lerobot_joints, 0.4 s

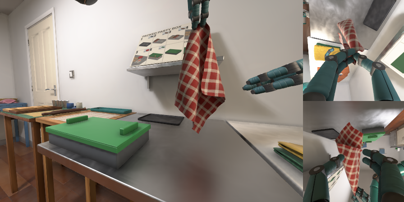R joints 68 75 -29 112 127 -47 -136, 509 -94 179, 15 92 -38, -99 16 0, 43, tips 0 -31 145, 12 30 146, -12 30 146. L joints 143 51 -64 83 -77 103 86, 521 38 371, 31 -13 -94, 92 31 26, 0, tips 0 8 146, 12 -4 147, -12 -4 147. Torso joints 370. Base. Head 24 4. Camera 177 37 159, 91 40 -7, 40 -92 0
{"right_j1.pos": 68.2, "right_j2.pos": 75.2, "right_j3.pos": -28.9, "right_j4.pos": 111.7, "right_j5.pos": 127.1, "right_j6.pos": -47.1, "right_j7.pos": -136.0, "right_grip.pos": 34, "right_thumb_x.pos": 0.0, "right_thumb_y.pos": -31.0, "right_thumb_z.pos": 145.2, "right_index_x.pos": 11.5, "right_index_y.pos": 29.5, "right_index_z.pos": 146.1, "right_middle_x.pos": -11.5, "right_middle_y.pos": 29.6, "right_middle_z.pos": 146.3, "left_j1.pos": 143.4, "left_j2.pos": 51.0, "left_j3.pos": -64.0, "left_j4.pos": 83.2, "left_j5.pos": -77.1, "left_j6.pos": 103.4, "left_j7.pos": 86.1, "left_grip.pos": 0, "left_thumb_x.pos": 0.0, "left_thumb_y.pos": 8.0, "left_thumb_z.pos": 145.9, "left_index_x.pos": 11.5, "left_index_y.pos": -3.8, "left_index_z.pos": 147.4, "left_middle_x.pos": -11.5, "left_middle_y.pos": -4.2, "left_middle_z.pos": 147.4, "t1.pos": 369.8, "forward.pos": 0.0, "left.pos": 0.0, "turn_left.pos": 0.0, "pan.pos": 23.8, "tilt.pos": 4.0}

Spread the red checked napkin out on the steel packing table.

{"right_j1.pos": 68.9, "right_j2.pos": 81.9, "right_j3.pos": -33.4, "right_j4.pos": 121.6, "right_j5.pos": 115.6, "right_j6.pos": -32.5, "right_j7.pos": -119.0, "right_grip.pos": 35, "right_thumb_x.pos": 0.0, "right_thumb_y.pos": -31.2, "right_thumb_z.pos": 145.2, "right_index_x.pos": 11.5, "right_index_y.pos": 28.8, "right_index_z.pos": 146.1, "right_middle_x.pos": -11.5, "right_middle_y.pos": 28.9, "right_middle_z.pos": 146.2, "left_j1.pos": 145.2, "left_j2.pos": 48.8, "left_j3.pos": -66.2, "left_j4.pos": 79.1, "left_j5.pos": -75.7, "left_j6.pos": 105.8, "left_j7.pos": 103.1, "left_grip.pos": 0, "left_thumb_x.pos": 0.0, "left_thumb_y.pos": -3.8, "left_thumb_z.pos": 140.7, "left_index_x.pos": 11.5, "left_index_y.pos": 5.7, "left_index_z.pos": 143.3, "left_middle_x.pos": -11.5, "left_middle_y.pos": 6.2, "left_middle_z.pos": 142.7, "t1.pos": 369.8, "forward.pos": 0.1, "left.pos": 0.1, "turn_left.pos": 0.0, "pan.pos": 23.8, "tilt.pos": 4.0}
